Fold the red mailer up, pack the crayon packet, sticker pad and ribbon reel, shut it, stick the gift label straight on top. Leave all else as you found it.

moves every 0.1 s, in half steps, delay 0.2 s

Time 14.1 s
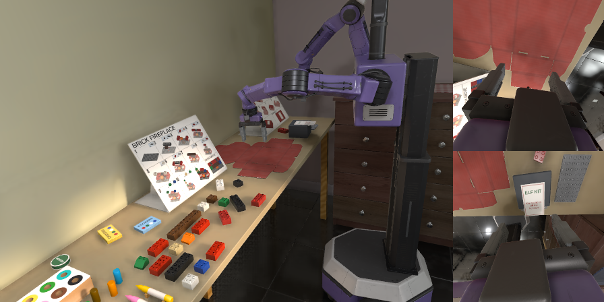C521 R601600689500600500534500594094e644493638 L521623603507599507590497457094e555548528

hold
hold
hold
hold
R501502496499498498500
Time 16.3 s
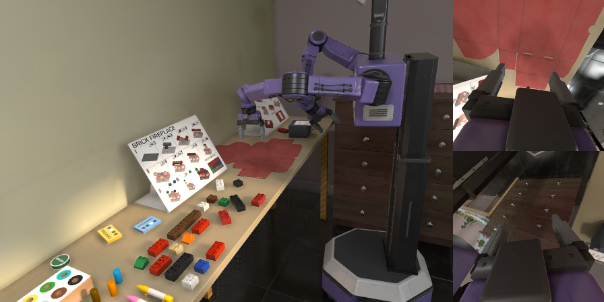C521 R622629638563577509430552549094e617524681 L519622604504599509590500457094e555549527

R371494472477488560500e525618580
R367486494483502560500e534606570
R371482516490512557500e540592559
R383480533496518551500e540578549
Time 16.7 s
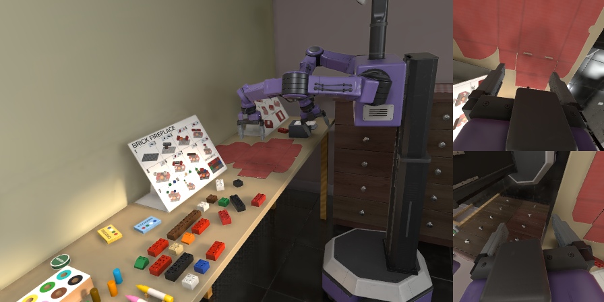C521 R603629630537593504411534529094e617544696 L519622604504599509590500457094e555549527

R399480542498520543500e537564537
R417480545500520535500e536550533
R439484539503516528500e527536522
R461490528503512519500e519524514 Le500504500
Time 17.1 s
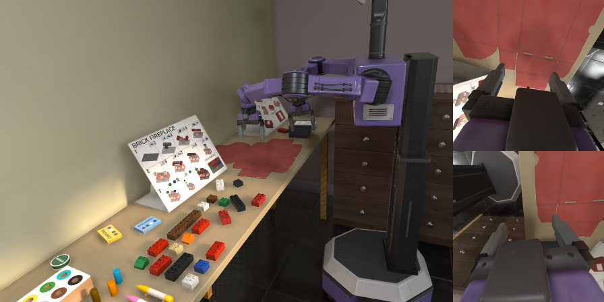C521 R585626635511599499408510537094e624557704 L519622604504599509590500457094e555549527

R479494515
hold
hold
hold
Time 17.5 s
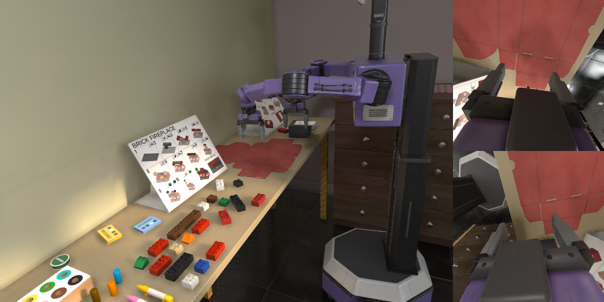C521 R578624640500600500410500543094e627562707 L519622604505599509590500457094e555549527

hold
R502524469500504500500 L513524537514500494500
R504550441500506500469 L524548571529500487500
R505572414500510500500e443538451 L533570598538502482500
R503578407500512500460e441544444 L534578607543502481500
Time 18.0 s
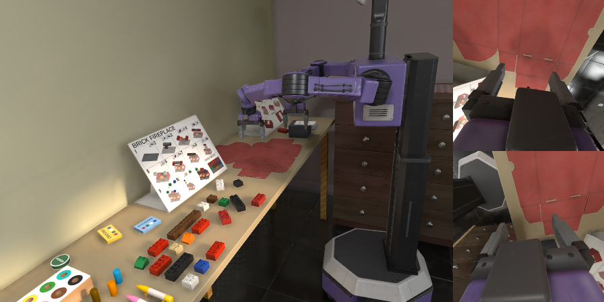C521 R578626638500600500410500544093e627562707 L520623607506599512590500457094e555550527

R505580410498512499468e445548439 L534580607545500479500
R506580419498512499460e454550441 L533578603547500480500
R507578438e468550452 L525576580535500485500
R506574458e481548464 L517576557
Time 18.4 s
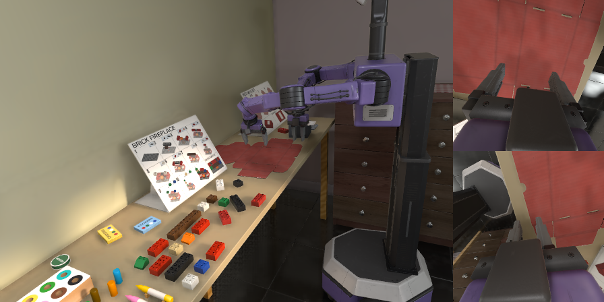C521 R578638624501600500413500550017e618569698 L525636623517592534590499456094e554561532

R503564476 L509568534
R501552490499500502500 L505556518
R501542496 L502548507502498501500
R501534498 L502540501
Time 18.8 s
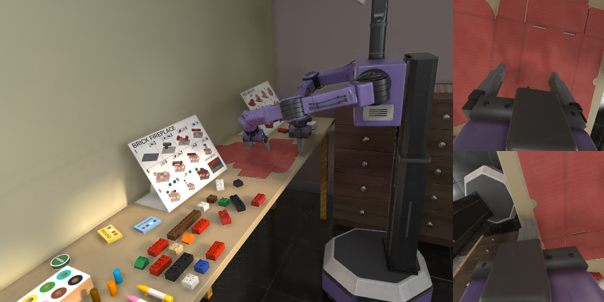C521 R579650617501600500415501552000e613576692 L528647633522587545590500456094e555573538

L500528500
R500512500
hold
hold
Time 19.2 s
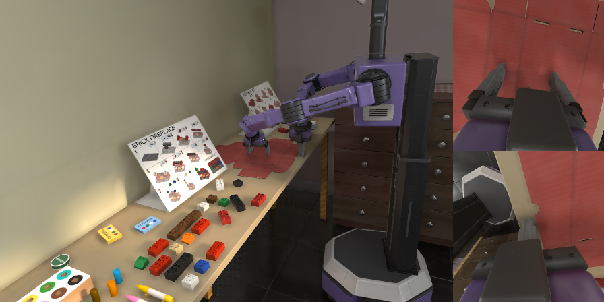C521 R579655616500600500415500552000e613579691 L528652633522586546590500456094e556576540

R498504501 L500516500
R495502505 L500520500
R488502507 L500522500
R483502510
R483500510498500501500
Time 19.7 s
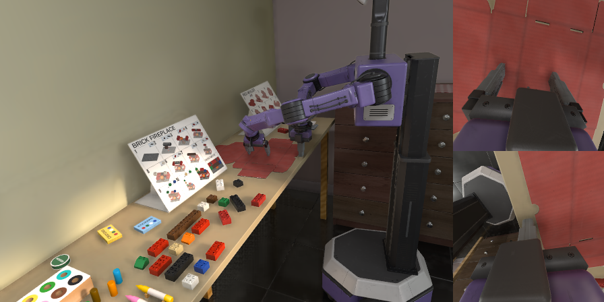C521 R579655616500600500415500552000e613579691 L528652633522586546590500456094e556576540

R488498507493500504500e513506514
R493496502483500510500e531516531
R493494502472500517500
R493492502462500523500
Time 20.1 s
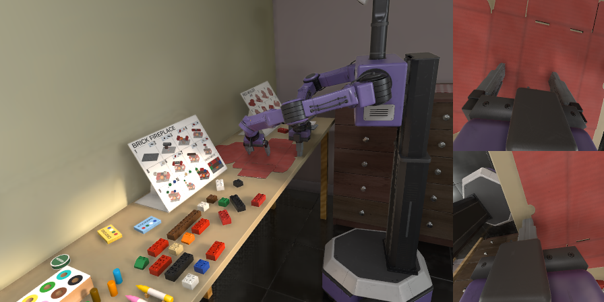C521 R578654617499600498415500552000e614579691 L528652633522586546590500456094e556577540

R491490504458496525500
R490486506456488525500e587526562
R488482507458480524500e583522552
R488478507464478519500
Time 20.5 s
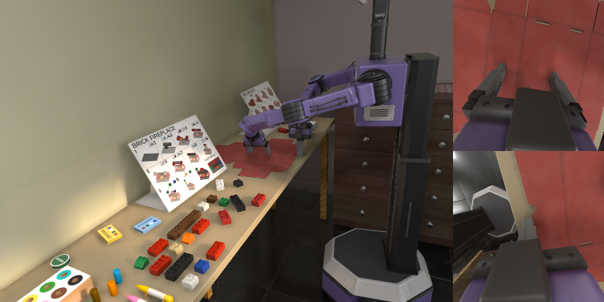C521 R577653617487597478414500551000e623583700 L528652633522586546590500457094e556577540

R481474509468482516500
R476468512478492511500
R470462512488500507500
R463456514496504505500
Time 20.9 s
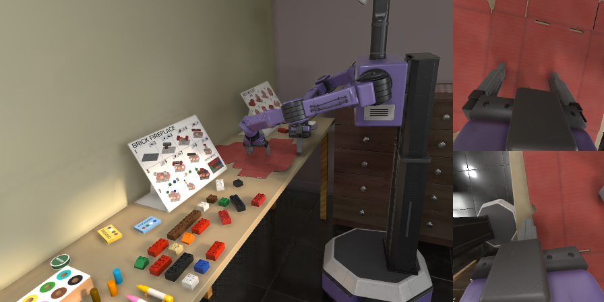C521 R577650618482588457409501541000e635585707 L528652633522586546590500457094e556577540

R465456513499504502500
R457460519500504500500e491484502
R449466525
R440478527
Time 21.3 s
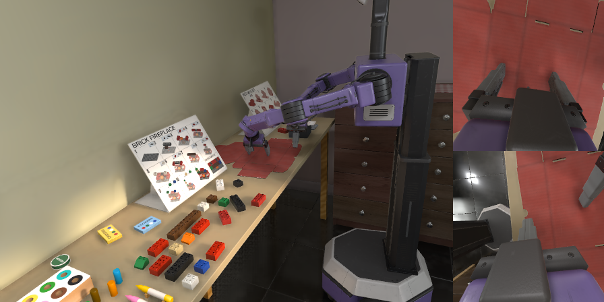C521 R571643620478587455409500542000e636582709 L528652633522586546590500457094e556576540

R438488528
R438502528
R442512527e483508487
R447522525
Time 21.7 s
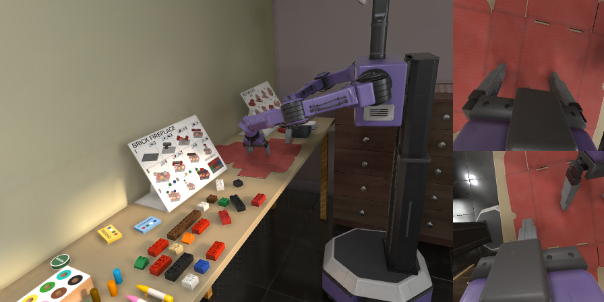C521 R563639624478587455410500543000e634580708 L528652633522586546590500457094e556576540

R464524519
R514508502509500496500
R569490490519500493500e509478513
R609490504529500487500e522466525
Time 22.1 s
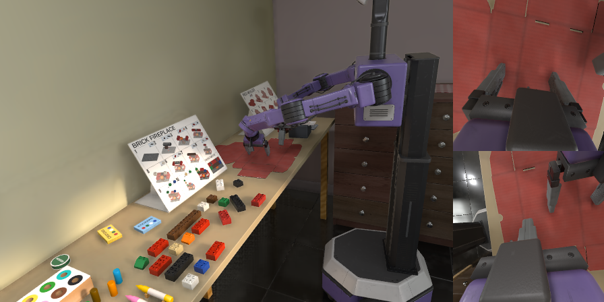C521 R556642628479587455410500543000e631582706 L528652633522586546590500457094e556577540

R625506535536500483500e532468528
R620524575541500480500e543466533
R607534607541500478500e553472534
R588540631539500480500e563476534
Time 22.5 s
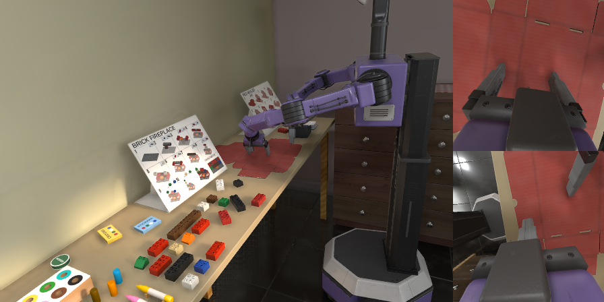C521 R572641629484594469410499543000e633578709 L528652633522586546590500457094e556577540

R567540637532500482500e568482532
R522530612522500488500e544486521
R480518579e513494506
R445510549e481500493
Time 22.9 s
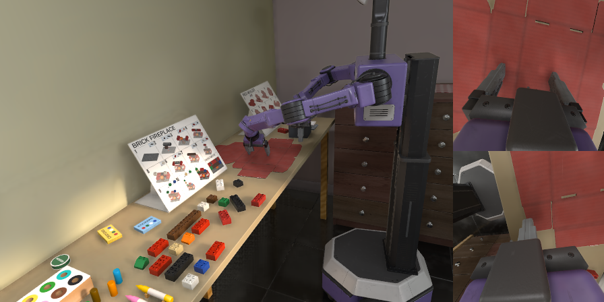C521 R586647648494599488410499543000e643574714 L528652633522586546590500457094e556577540

R428504528e465502486
R419504508e448506477
R411504492e434510467
R406506473
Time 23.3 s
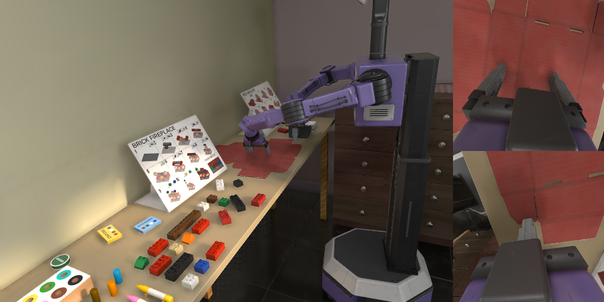C521 R579648656496600492410500543000e643573715 L528652633522586546590500457094e556576540

R406506457
R418506444
R437508435
R475508426e451508459
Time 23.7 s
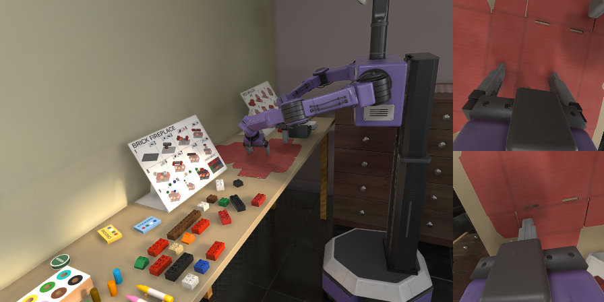C521 R564649652497600492410500543000e632574709 L528652633522586546590500457094e556576540

R504506435502500501500e470508473
R505498495509500496500e488498490
R489488568514500494500
R477486625514498494500
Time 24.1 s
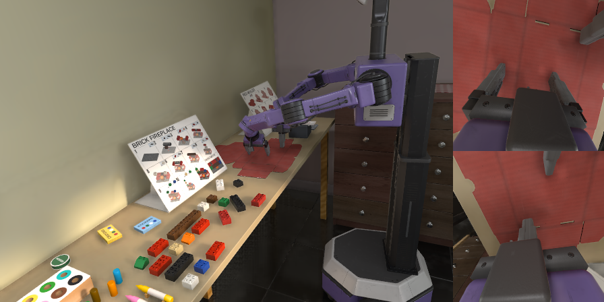C521 R560650641496600493410500543000e622575701 L528652633522586546590500457094e556577540

R474488651510496494500e538488534
R456496650503492497500
R433502643501488498500
R416510628500486500500
